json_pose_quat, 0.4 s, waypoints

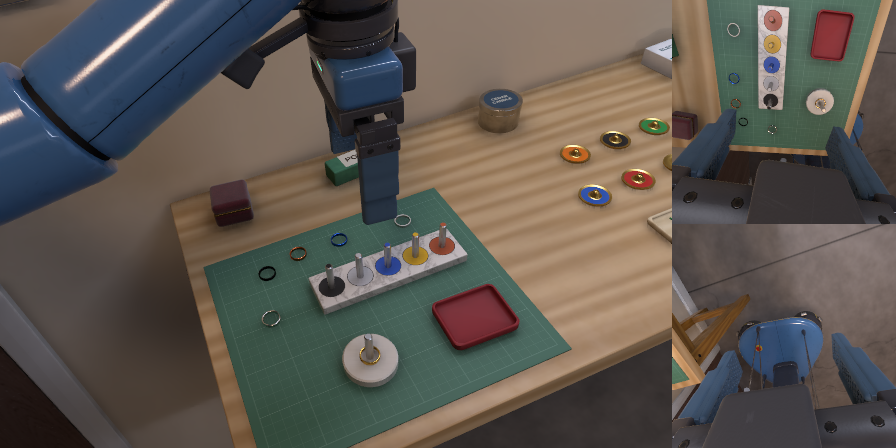R 495 -95 183, 0 0 -100, 0 -100 0, 94. L 500 337 183, 0 0 -100, 0 -100 0, 94. Base. Camera 408 -35 489, 12 71 -69, 96 -26 -9
{"right": {"position": [0.495, -0.095, 0.183], "rotation": [0.000, -1.000, 0.000, 0.001], "gripper": 0.094}, "left": {"position": [0.500, 0.337, 0.183], "rotation": [0.000, -1.000, 0.000, 0.001], "gripper": 0.094}, "base": [0.000, 0.000, 0.000]}

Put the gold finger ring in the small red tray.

{"right": {"position": [0.495, -0.095, 0.184], "rotation": [0.000, -1.000, 0.000, 0.000]}, "left": {"position": [0.488, 0.304, 0.160], "rotation": [-0.001, -1.000, -0.012, 0.000], "gripper": 0.063}, "base": [-0.001, 0.000, 0.000]}
